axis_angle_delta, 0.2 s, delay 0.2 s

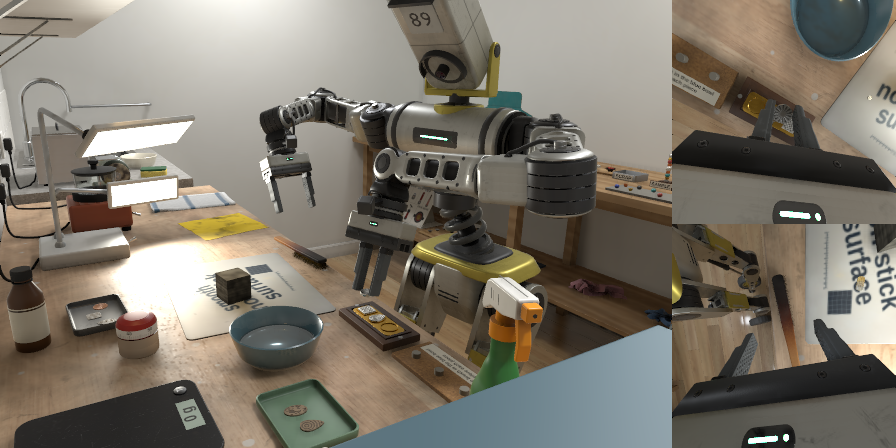R 264 -286 1007, 2 41 -91, 100 -4 0, 80. L 383 107 963, 34 5 -94, 16 -99 0, 25. Base. Camera 944 734 1324, -59 -75 -29, -79 62 0

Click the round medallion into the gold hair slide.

right position: 0.0 0.0 -0.1; rotation: -0.17 0.67 0.72 0.2
left position: -2.1 3.8 -1.9; rotation: 0.03 0.05 1.00 7.3; gripper: 0.0
base: 0.0 0.0 0.0
